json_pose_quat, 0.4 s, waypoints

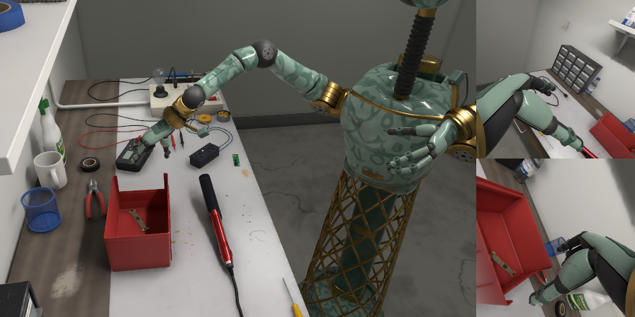R 466 -497 200, 2 -25 -97, 91 -40 12, 55, tips 13 -6 104, 13 87 104, 5 36 62. L 382 60 415, 22 -87 -43, -94 -32 16, 81, tips 13 10 103, 18 -89 104, 3 -89 105. Camera 1100 151 839, -70 -42 -58, -54 84 5
{"right": {"position": [0.466, -0.497, 0.200], "rotation": [0.109, 0.836, 0.535, -0.060], "gripper": 0.055, "thumb": [0.013, -0.006, 0.104], "index": [0.013, 0.087, 0.104], "middle": [0.005, 0.036, 0.062]}, "left": {"position": [0.382, 0.060, 0.415], "rotation": [0.363, 0.710, -0.459, 0.392], "gripper": 0.081, "thumb": [0.013, 0.010, 0.103], "index": [0.018, -0.089, 0.104], "middle": [0.003, -0.089, 0.105]}}

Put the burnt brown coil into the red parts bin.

{"right": {"position": [0.397, -0.443, 0.227], "rotation": [0.046, 0.873, 0.486, 0.027], "gripper": 0.060, "thumb": [0.014, -0.011, 0.104], "index": [0.013, 0.089, 0.104], "middle": [0.005, 0.036, 0.063]}, "left": {"position": [0.381, 0.061, 0.415], "rotation": [0.362, 0.710, -0.459, 0.392]}}
